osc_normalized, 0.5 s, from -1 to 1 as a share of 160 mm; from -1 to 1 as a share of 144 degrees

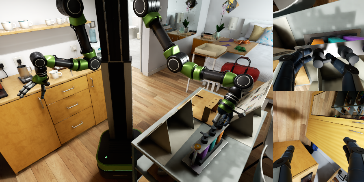R 302 -481 198, 45 -45 -77, 74 -29 61, 126, tips 0 -75 146, 12 74 147, -12 74 147. L 525 591 160, -1 0 -100, 46 -89 -1, 36, tips 0 27 146, 12 -26 146, -12 -25 146. Base. Camera 1130 156 744, -85 1 -53, 1 100 0

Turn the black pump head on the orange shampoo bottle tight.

[-0.002, -0.001, 0.000, 0.000, 0.000, 0.000, -1.00, 0.000, 0.000, 0.000, 0.000, 0.000, 0.000, 0.000, 0.000, 0.000, 0.004, 0.002, -0.001, 0.000, 0.001, 0.443, 0.44, 0.000, 0.000, 0.000, 0.000, 0.000, 0.000, 0.000, 0.000, 0.000, 0.000, 0.000, 0.000]
